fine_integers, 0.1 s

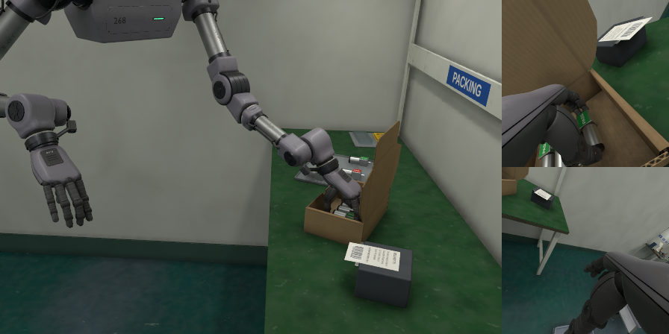R 335 -364 977, 0 0 -100, 100 0 0, 96, tips 15 -12 123, 26 105 124, 5 106 125, -16 106 122, -40 102 103. L 630 254 831, 0 -1 -100, -97 -23 0, 64, tips 15 -7 125, 24 -86 125, 5 -86 125, -12 -43 56, -28 -41 51. Base. Camera 1191 -690 1434, -64 66 -39, 71 70 2
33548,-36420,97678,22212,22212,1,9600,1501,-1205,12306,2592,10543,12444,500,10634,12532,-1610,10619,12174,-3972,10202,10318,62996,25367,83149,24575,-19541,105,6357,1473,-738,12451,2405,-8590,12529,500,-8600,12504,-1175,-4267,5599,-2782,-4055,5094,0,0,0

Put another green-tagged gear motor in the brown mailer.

33529,-36417,97676,22218,22210,-2,9600,1499,-1201,12307,2591,10539,12445,500,10631,12533,-1610,10615,12175,-3972,10200,10320,62849,25367,82998,24575,-19558,103,5044,1523,-1234,12448,2405,-8397,12530,500,-8307,12554,-1163,-4276,5677,-2761,-4063,5086,18,9,0
